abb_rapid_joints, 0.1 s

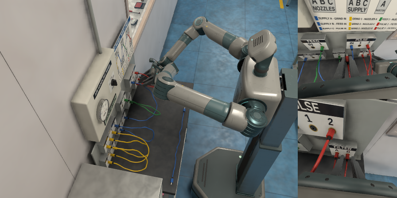R joints 87 49 -122 95 25 -39 -89, 768 -354 95, 71 0 -71, 0 -100 0, 30. L joints 102 -6 -117 93 51 -67 -60, 694 -164 236, 71 -10 -70, 1 -99 16, 16. Torso joints 787. Base. Camera 325 1038 1515, 18 -63 -75, -97 -23 -4
T_ROB_R: MoveAbsJ [87.4,48.5,-122.1,95.5,25.5,-39.0,-88.9], vmax, fine, tool0;
T_ROB_R: g_MoveTo 29.5;
T_ROB_L: MoveAbsJ [101.6,-5.9,-116.8,92.5,50.9,-67.3,-59.6], vmax, fine, tool0;
T_ROB_L: g_MoveTo 15.5;
Set_torso [786.8];
Set_base [0.0,0.0,0.0];

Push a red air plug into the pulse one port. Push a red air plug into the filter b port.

T_ROB_R: MoveAbsJ [93.2,54.0,-123.0,106.6,27.7,-44.7,-90.7], vmax, fine, tool0;
T_ROB_L: g_MoveTo 0.0;
